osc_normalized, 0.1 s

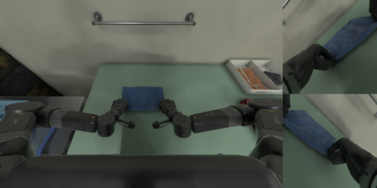R 336 -128 21, 28 4 -96, 95 16 28, 0, tips 15 45 122, 20 57 126, 4 54 125, -12 49 122, -27 51 109. L 337 103 19, 27 -4 -96, -94 18 -28, 0, tips 15 -44 122, 21 -57 125, 4 -54 124, -12 -51 122, -28 -52 109. Base. Head 0 54. Camera 82 0 573, 55 0 -84, 0 -100 0

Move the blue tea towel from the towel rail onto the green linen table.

[-0.002, -0.006, -0.005, 0.000, 0.000, 0.000, 1.00, 0.000, 0.000, 0.000, 0.000, 0.000, 0.000, 0.000, 0.000, 0.000, 0.000, 0.000, 0.000, 0.000, 0.000, 0.000, -0.006, 0.006, -0.002, 0.000, 0.000, 0.000, 1.00, 0.000, 0.000, 0.000, 0.000, 0.000, 0.000, 0.000, 0.000, 0.000, 0.000, 0.000, 0.000, 0.000, 0.000, 0.000, 0.000, 0.000, 0.000, 0.000, 0.000]
